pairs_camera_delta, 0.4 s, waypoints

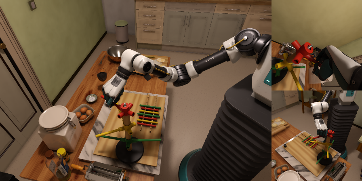R -104 66 800, -22 74 63, -53 45 -72, 1, tips 18 35 107, 19 55 107, 7 45 63, -10 43 56, -22 42 51. Base. Camera 1712, -3 -73 -69

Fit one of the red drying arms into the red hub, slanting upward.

position x=+6 y=+1 z=+0 rotation rx=+24.3 ry=+14.5 rz=-9.1 grip=-1 thumb thumb_x=+3 thumb_y=+16 thumb_z=-9 index index_x=+3 index_y=-16 index_z=-12 middle middle_x=+0 middle_y=-1 middle_z=+1 ring ring_x=+0 ring_y=+0 ring_z=+0 little little_x=+1 little_y=-1 little_z=+0 | base forward=+0 left=+0 turn_left=+0.0
